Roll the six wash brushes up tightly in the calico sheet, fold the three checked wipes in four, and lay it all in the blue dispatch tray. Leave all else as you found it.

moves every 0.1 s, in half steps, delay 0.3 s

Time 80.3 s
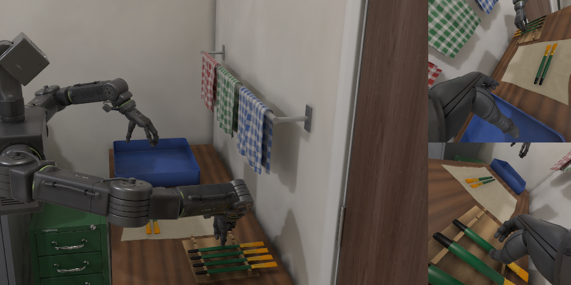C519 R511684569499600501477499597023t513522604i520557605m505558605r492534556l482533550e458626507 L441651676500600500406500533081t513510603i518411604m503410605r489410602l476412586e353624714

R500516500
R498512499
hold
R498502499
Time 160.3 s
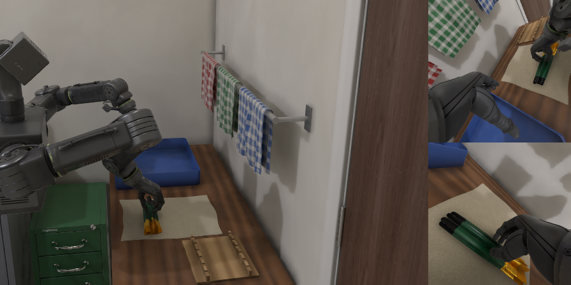C519 R455688623501600500599499514016t513525605i520553605m505554605r491534555l481534548e457602561 L441651677500600500406500533081t513510603i518411604m503410605r489410602l476412586e353624714

R497472492500498500500
R494470486t500497500i500503500m500503500
R487474476500494500500t500498500
R481480466500492500500t500497500i500503500m500503500
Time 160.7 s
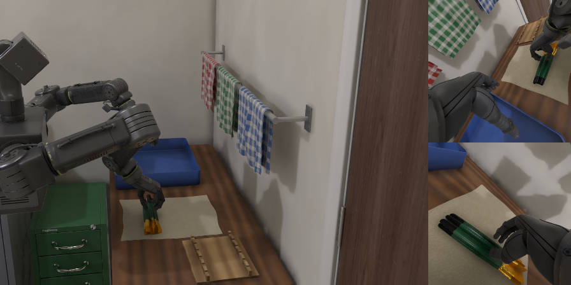C519 R456685623501600500599499514019t512523604i520555605m505555605r491534555l482533550e456599561 L441651677500600500406500533081t513510603i518411604m503410605r489410602l476412586e353624714

R474486457500488500500t500497500i500503500
R469492449499488502500t500497500i500503500m500503500
R468494447499486502500t500497500i500503500m500503500
R467494444500486500500t500497500i499503500m500503500e499482464
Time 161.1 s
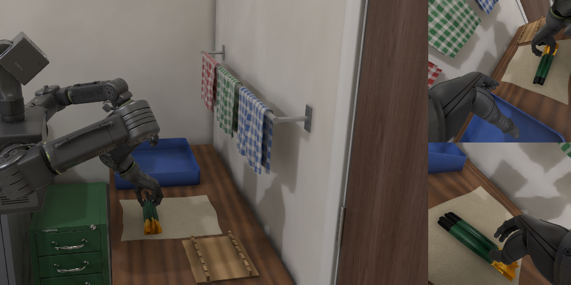C519 R454681619501600500598499518025t512521604i520558605m505558605r491534555l482533550e456596558 L441651677500600500406500533081t513510603i518411604m503410605r489410602l476412586e353624714

R467494444500486500500t500497500i499503500m500503500
R467494444500486500500t500497500
R469494449500488500500t500496500i500503500m500503500
R473496454499490502500
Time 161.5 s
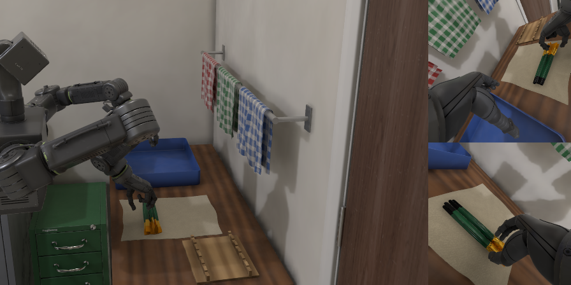C519 R449680611501600500597499525032t512517604i520562605m505562605r491534555l482533550e456594551 L441651677500600500406500533081t513510603i518411604m503410605r489410602l476412586e353624714

R479496465499492502500e495486482
R485496475500494500500m500501500e492480494
hold
hold
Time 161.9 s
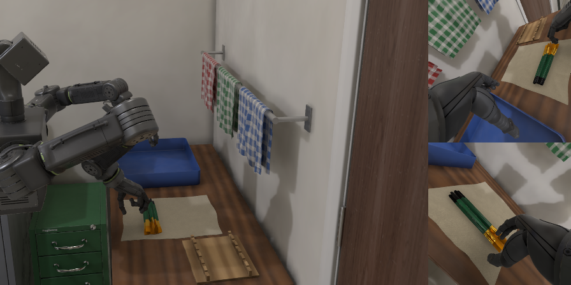C519 R444680603501600500595499532039t512513604i520565605m505565605r491534555l482533550e456592545 L441651677500600500406500533081t513510603i518411604m503410605r489410602l476412586e353624714

hold
R499500497
hold
hold
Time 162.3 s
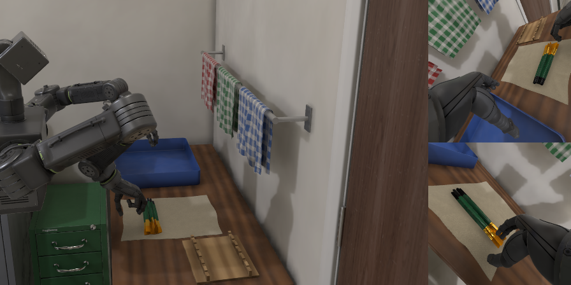C519 R443679601501600500594499534040t512513604i520565605m505566605r491534555l482533550e455589545 L441651677500600500406500533081t513510603i518411604m503410605r489410602l476412586e353624714

L499496497
L499492497
R499500497e505498509 L499484497e502486501
Re507496512 L499474497e500476500
Re511494519 L499464497e500464500
Re512494521 L497458496e500460500
Re514494522 L497454496e500454500
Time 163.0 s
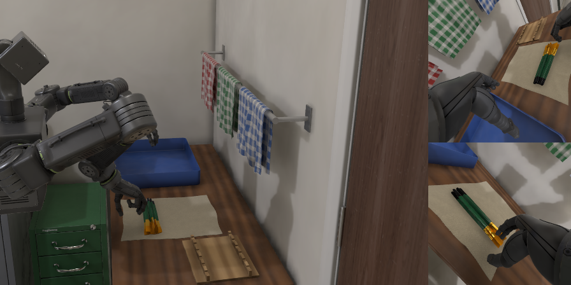C519 R443679600501600500594499534040t512513604i520565605m505566605r491534555l482533550e456589545 L441650677500600500406500533081t513510603i518411604m503410605r489410602l476412586e353623714

Re514494522 L499450497e500450500
Re514494522 L498448499e502448501
Re510494520 L498446499e502448501
Re508494520 L499448497e502450501
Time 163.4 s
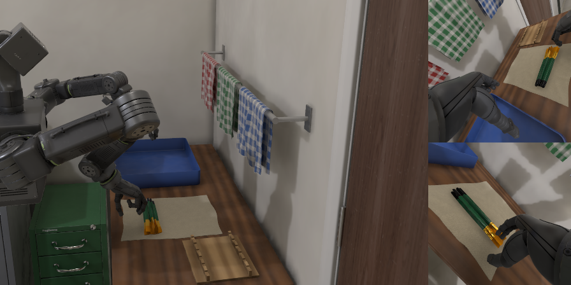C519 R443679600501600500594499534040t512513604i520565605m505566605r491534555l482533550e457587548 L441643676500600500406500533081t513510603i518411604m503410605r489410602l476412586e353617714

Re507494517 L499450497e502454501
R498498499500500500500e506494514 L499456497e502458501
Re506494512 L497466496e502466501
R499498497 L497474496e502476501
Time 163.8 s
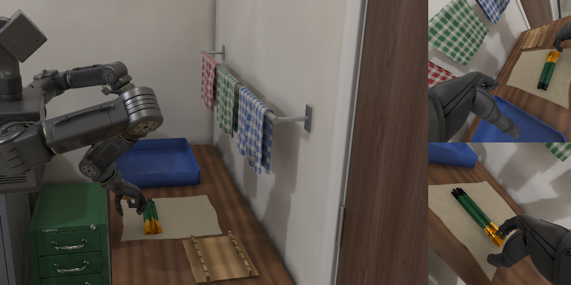C519 R443679600501600500594499534040t512513604i520565605m505566605r491534555l482533550e459586551 L441635677500600500406500533081t513510603i518411604m503410605r489410602l476412586e353608714

L499484497e502486501
hold
hold
hold
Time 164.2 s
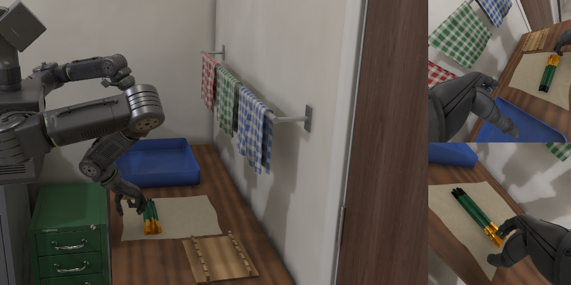C519 R443679601500600500594500534040t512513604i520565605m505566605r491534555l482533550e460585554 L441629677500600500406500533081t513510603i518411604m503410605r489410602l476412586e353602714

hold
Rt500499500i500502501
Rt500494501i500508502m500504501r500500503l500499501
Rt500485501i499515501m499512501r499502524l501498514
Rt501480499i498519498m499519500r498525544l499510534
Rt501483498i498513498m498519499r498552540l495537538
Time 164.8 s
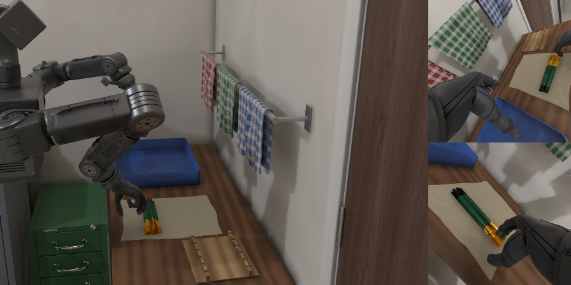C519 R443679600501600500594499534042t512512604i520567606m505566605r491534555l482533550e460585554 L441628677500600500406500533081t513510603i518411604m503410605r489410602l476412586e353601714

Ri499509498m499512499r499552521l493554520
Rr500527503l493544501
Rr500512498l499519495
Rl501506497
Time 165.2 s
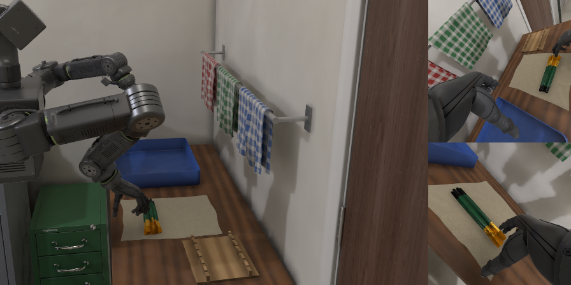C519 R443679600501600500594499534081t513491604i518587605m504587606r490569603l479554591e460585554 L441628677500600500406500533081t513510603i518411604m503410605r489410602l476412586e353601714

Rl501503498 L496500494
Rt500501500i500499500r500499500 L495506491500498500500m500501500r500501500
R497500496t500502501l500499501 L494518484500496500500t500497501i500502501r500503500l500502501
R497502496t500509503i500494502m500495500r500495500l500496502 L492530474500492500500t500486503i500507502m500504500r500505500l500504502
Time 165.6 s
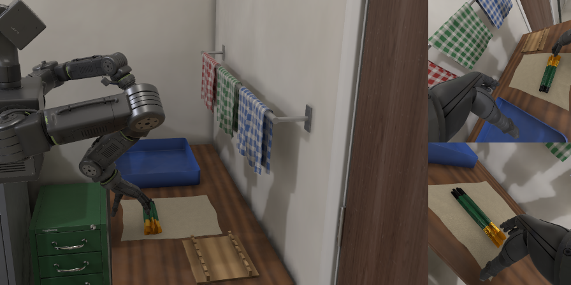C519 R443679600501600500594499534081t513489603i518590604m503589605r490589602l476586587e460585554 L441628677500600500406500533081t513510603i518411604m503410605r489410602l476412586e353601714

Rt500505501i500495501m500497500r500498500l500499501 L491544464500490500500t500495501i500505501m500505500r500505500l500503502
R498504495i500495501m500495500r500497500l500499501 L490554455500488500500t500495501i500504501m500502500r500506500l500503502
Rt500503500i500496500m500495500r500496500 L489560450500486500500t500486501i500508501m500505500l500503502
R498504495i500497500m500495500r500495500l501497501 L489562450500486500500t500499499i500503499m500505500r500503500l500501500
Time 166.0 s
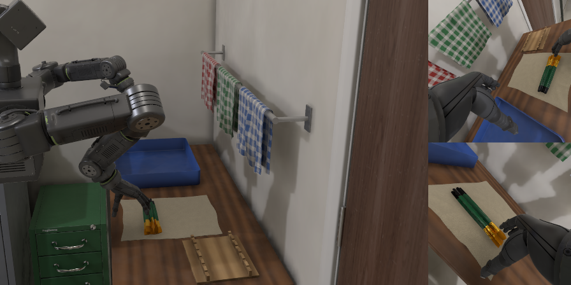C519 R443680600501600500594499534080t513494605i518586605m503587605r490586602l476585587e460585554 L440632674500600500405500530076t513503605i518416606m503413605r490414602l476415587e353602714

R498504495t500504500i500496500m500495500r500495500l501497502 L488562447501486498500t500501499i500501499m500505500r500504500l500504502
R498504495t499500500i500501500m499500500r500495500l500497502 L487562449501486498500t500504498i500500499m500505500l500502501
R498504495t500505500i500498500m500499500r500495500l500494503 L488562447500486500500t500499499i500504500m500505500r500505500l501505502
R496504494t500501500m500497500r500498500l500501500 L488562447500486500500t500497500i500505500m500505500r500504500
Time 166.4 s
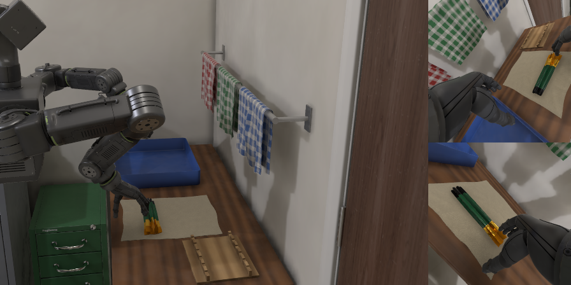C519 R442680600501600500594499534070t513498605i518580606m504581605r490581602l477583588e461586553 L439642667500600500403500523063t513496606i518422606m503419605r490419602l476418589e354604714

Rt500503500i500492500m500495500r500495500l500499501 L490562451500486500500t500495500i500505500m500505500r500505500l500503501
R498504495t500503500i500497500m500495500l500495501 L493546463500490500500t500497500i500501500m500501500r500504500l500504501
R498502495i500497500m500495500r500496500l500496502 L497526479500494500500t500487500i500506500m500503500
Rt500503500i500497500m500495500l500497501 Lt500498500i500502500
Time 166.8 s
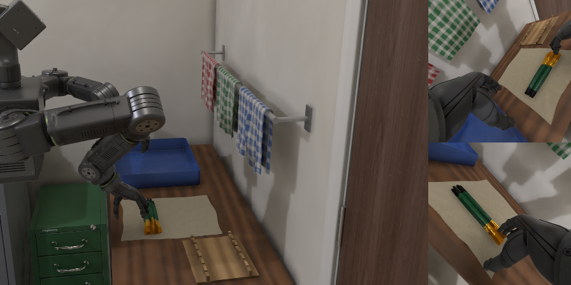C519 R442681599501600500594499534064t513501605i518578606m503578605r490576602l477580590e461587553 L437652659500600500401500515059t513497604i518425605m504425605r490425602l477423591e358608714

Rt500503500m500497500l500498501 Lt500490500i500506500m500504500
Lt500504500i500499500m500501500
Rt500501500i500501500m500499500
Rt500505500i500498500m500498500
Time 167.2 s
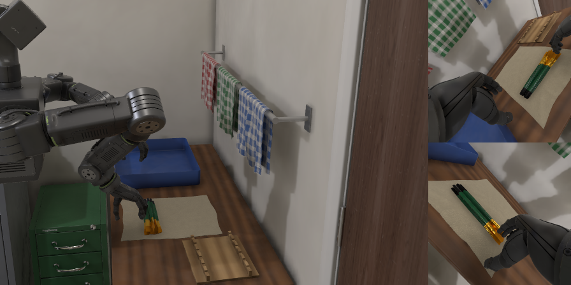C519 R442682599500600500594499534055t513505605i518572606m503572605r490572602l477575591e461587553 L437657655500600500401500511048t513489605i518430605m504428605r490428602l477426592e362612714

Rt500503500i500496500m500497500r500497500l500496500 L499500497t500497500i500504500m500503500r500503500l500503500
R499500497t500508500i500491500m500492500r500491500l500491500 L498504495500498500500t500489500i500510500m500509500r500509500l500509500
Rt500510500i500489500m500488500r500488500l500491499 L499512493t500489500i500512500m500512500r500512500l500512500
R499502497499500502500t500510500i500494500m500495500r500493500l500491499 L500524487500496500500t500496500i500502500m500502500r500507500l500506500
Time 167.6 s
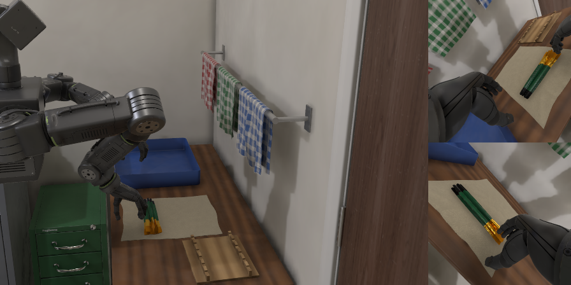C519 R442682599501600500594499534050t513508605i518571606m503570605r490572602l477574592e461587553 L437657655500600500401500511050t513492605i518429605m504429605r490428602l477427592e362612714

R497504496t500504500i500495500m500496500r500496500l500497500 L500536482500494500500t501485496i500508498m500504499r500505500l500504500
R497506496t500501499i500497499r500498500l500498500 L501548476500492500500t500499500i500502500m500501500r500502500
R497508496t500501500i500499500m500499500r500499500l500501500 L501556474501490498500t500493498i500506499m500504499r500501500l500501500
R497508496i500501500 L502560472501490498500t499506501i500498500m500501500r500499500
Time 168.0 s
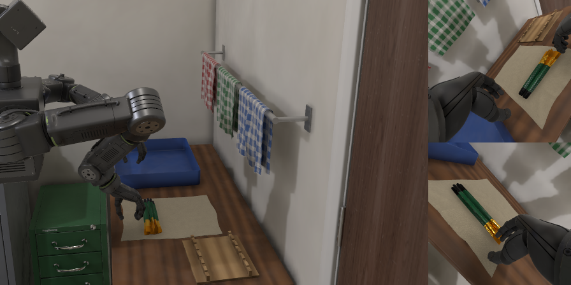C519 R442682599500600500594500534030t513518605i518561606m503561605r490561602l477562592e461588553 L437659654500600500400500510031t513482605i518438605m504438605r490439602l477438592e363613714

R498508495t500499500i500502500m500501500r500502500 L502562472501488498500t500506501i500497501m500499501r500498500l500498500e535540483
R498508495l500501500 L500560471500490500500t500506501i500496501m500499501e530540483
R498508495t499500500i500499500m500499500r499500500l500499500 L498556472500490500500t500502500i500499500m500501500r500501500l500500499e526540484
R497510496t500501500i500499500m500499500r500499500l500499500 L494552475500492500500m500501500r500501500l500501500e519540483
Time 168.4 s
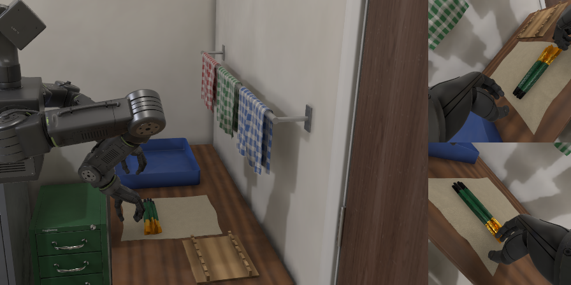C519 R442683598500600500594500534028t513519605i518559606m503560605r490560602l477562592e461589553 L437669651500600500400500504023t513478604i518442605m504441605r490440602l477439592e367619712

R497512496500498500500r500498500l500498500e504520491 L492546476500492500500t500499500i500501500r500502500l500502500e516536485
R499514497t500502500i500499500m500499500 L486540478500492500500t500494499i500503499m500501499
R499514497t500501500r500498500l500498500 L485536480t500498500i500502500m500502500r500502500l500502500
R499514497t500506499i500497500m500498500 L485534481500494500500t500496500i500502500m500502500
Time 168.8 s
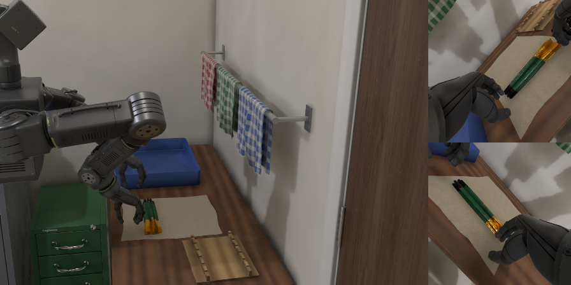C519 R442685598500600500594500534028t513519605i518559605m503559605r489560602l476561592e461590553 L437678647500600500400500499028t513481604i518440605m504440605r490440602l477438592e371625709

R497514496t500501500i500499500m500499500 L486532482t501489497i500505499m500504499
R496514498t500505499i500497499m500498499r500499500 L487530485500496500500t500499500i500501500m500501500
R496514498t500501500i500499500m500499500e503524493 L490526489t500496499i500503500m500502500r500501500l500501500
R498512499t500499500 L493522492t499506502i500498501m500499501
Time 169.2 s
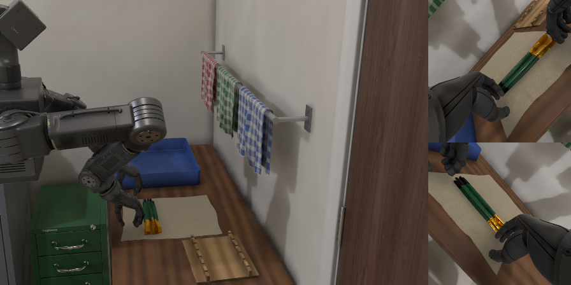C519 R442687598500600500594501535023t513522604i518557605m503558605r490558602l476559592e462593552 L435684643500600500400500495022t513477604i518443605m504442605r490442602l477440592e373630707

R499510497 L495518496
R499508497 L496512498
R499506497 L498508499
L498504499
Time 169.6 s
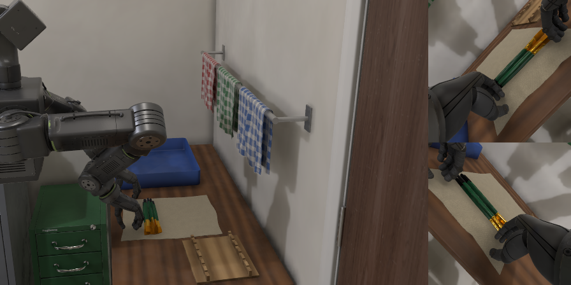C519 R442689598500600499594500534021t513523604i518556605m503557605r490557602l476559592e462596552 L434689642500600500400500494018t513475604i518445605m504444605r490443602l477441592e373634706

hold
hold
hold
hold
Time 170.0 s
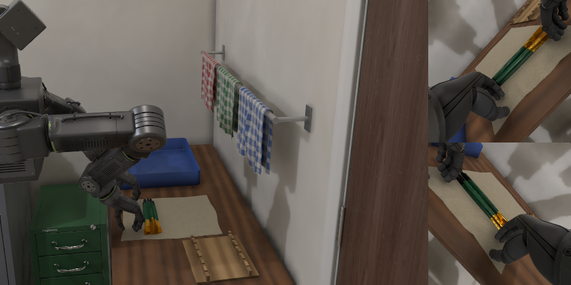C519 R442691598500600499594501534022t513522604i518556605m503557605r490557602l476559592e462598552 L434690642500600500400500494022t512478605i518444605m504443606r490443602l477441592e372634706

R498504499 L498504499
R498508499 L498510499
R499508497 L499514497
R499506497 L499514497
R499504497 L499512497
L498508499
